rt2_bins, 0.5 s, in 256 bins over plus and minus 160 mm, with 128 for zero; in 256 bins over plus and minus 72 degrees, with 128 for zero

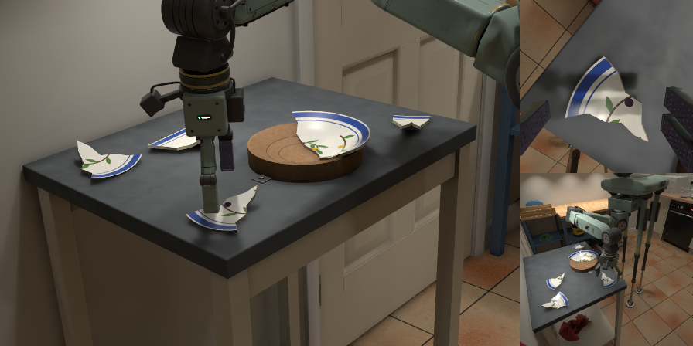R 642 219 53, 3 -7 -100, 35 -93 8, 104. Base. Camera 190 1085 496, 37 -84 -40, -92 -39 -5

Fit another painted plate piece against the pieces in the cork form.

0 128 126 104 128 128 128 51 128 128 128
